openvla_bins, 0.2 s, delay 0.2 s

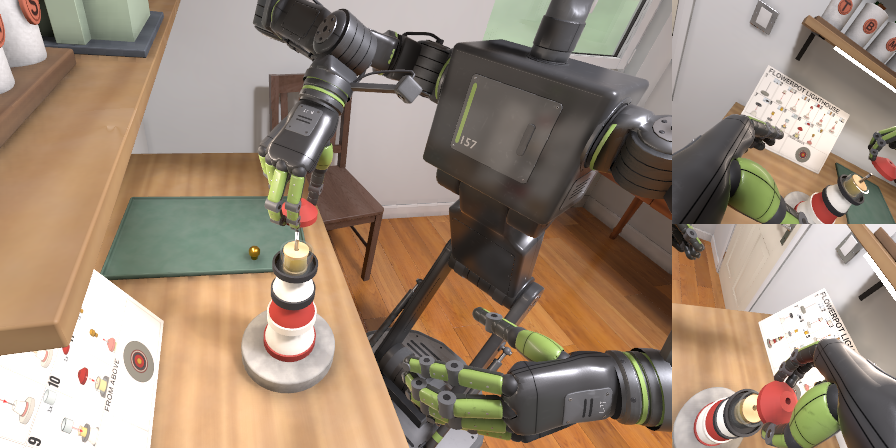R -50 -20 529, -13 79 59, -46 48 -75, 46, tips 14 12 125, 24 72 126, 6 74 125, -11 43 55, -22 42 51. L 120 122 399, -63 -18 75, 76 -31 57, 96, tips 15 12 123, 21 -106 124, 4 -106 125, -13 -107 122, -28 -104 102. Base. Camera 625, 12 -80 -59

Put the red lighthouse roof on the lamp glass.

128 138 132 130 128 129 83 128 128 128 128 128 128 128 128 128 128 128 128 128 128 128 128 128 128 128 128 128 255 128 128 128 128 128 128 128 128 128 128 128 128 128 128 128 128 128 128
